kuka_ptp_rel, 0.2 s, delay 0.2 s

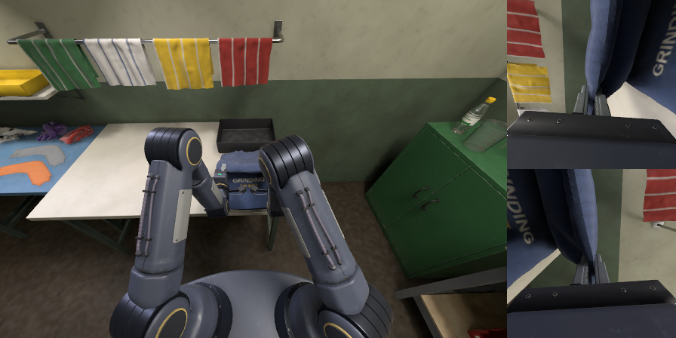R joints -40 66 -30 117 22 -69 -85, 586 -85 976, 99 2 -16, 16 0 99, 10. L joints -21 58 -16 120 14 -76 -98, 583 132 977, 99 2 -15, -15 0 -99, 10. Torso joints 567. Base. Head 0 49. Camera 52 0 1578, 66 0 -75, 0 -100 0

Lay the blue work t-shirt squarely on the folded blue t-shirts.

R: PTP_REL {A1 0.18, A2 1.78, A3 0.85, A4 1.16, A5 0.63, A6 -1.76, A7 0.87}
R: GRIP(7.6)
L: PTP_REL {A1 0.28, A2 1.66, A3 0.22, A4 1.26, A5 0.19, A6 -1.61, A7 0.74}
L: GRIP(7.2)
